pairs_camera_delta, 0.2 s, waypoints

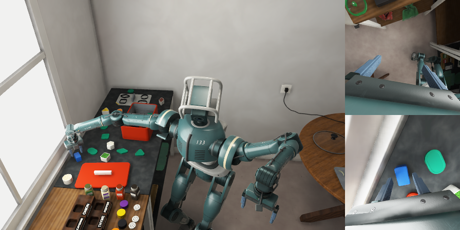R -643 252 1888, -4 75 66, 82 -35 45, 53. L 341 390 1132, 2 81 58, -80 -33 50, 110. Base. Camera 1351, -2 -81 -58

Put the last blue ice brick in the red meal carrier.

R: position x=-1 y=+23 z=+16 rotation rx=+0.0 ry=-0.2 rz=+0.0 grip=-53 | L: position x=-1 y=+0 z=+0 | base forward=+0 left=+0 turn_left=+0.0
